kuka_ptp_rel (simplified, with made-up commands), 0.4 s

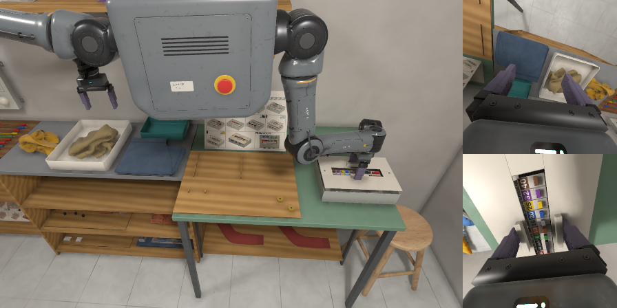R joints -4 3 72 84 -54 -84 78, 188 -584 102, 1 1 -100, 100 -10 1, 83. L joints -12 102 -5 128 -69 -1 128, 310 436 378, 0 0 -100, 0 100 0, 94. Torso joints 742. Base. Camera -668 -65 926, 77 0 -64, -2 -100 -3

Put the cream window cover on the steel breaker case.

R: PTP_REL {A1 -0.92, A2 0.62, A3 -1.37, A4 -1.16, A5 1.20, A6 1.48, A7 0.11}
R: GRIP(73.5)
L: PTP_REL {A1 0.06, A2 0.00, A3 -0.08, A4 0.03, A5 0.00, A6 -0.01, A7 0.01}
